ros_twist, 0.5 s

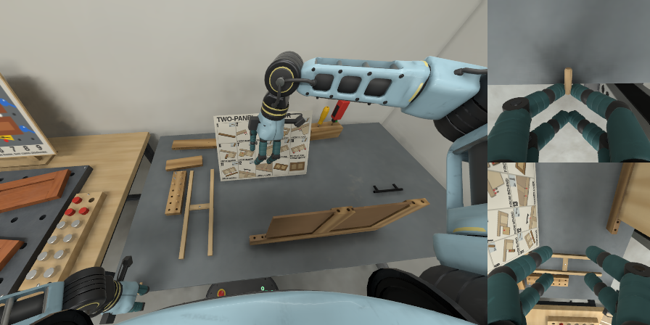R 441 -89 307, -3 13 -99, -100 -10 1, 37, tips 19 -26 131, 19 27 131, -19 27 131, -19 -27 132. L 144 319 19, -8 1 -100, -3 -100 0, 3, tips 18 9 131, 19 -11 132, -19 -6 131, -19 6 131. Base. Camera 126 -4 663, 62 -7 -78, -10 -99 0

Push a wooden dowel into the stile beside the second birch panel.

right_twist: {linear: {x: 0.091, y: -0.055, z: 0.003}, angular: {x: 0.46, y: 0.08, z: 0.27}}
right_gripper: {position: 0.009}
right_thumb: {thumb_x: 0.000, thumb_y: 0.025, thumb_z: -0.006}
right_index: {index_x: 0.000, index_y: -0.030, index_z: -0.008}
right_middle: {middle_x: 0.000, middle_y: -0.031, middle_z: -0.009}
right_ring: {ring_x: 0.000, ring_y: 0.031, ring_z: -0.009}
left_twist: {linear: {x: 0.163, y: -0.044, z: 0.042}, angular: {x: -0.01, y: -0.07, z: -0.23}}
left_gripper: {position: 0.000}
left_thumb: {thumb_x: 0.000, thumb_y: 0.003, thumb_z: 0.000}
left_index: {index_x: 0.000, index_y: -0.003, index_z: 0.001}
left_middle: {middle_x: 0.000, middle_y: -0.004, middle_z: 0.001}
left_ring: {ring_x: 0.000, ring_y: 0.006, ring_z: 0.002}
cmd_vel: {linear: {x: 0.000, y: 0.000}, angular: {z: 0.000}}
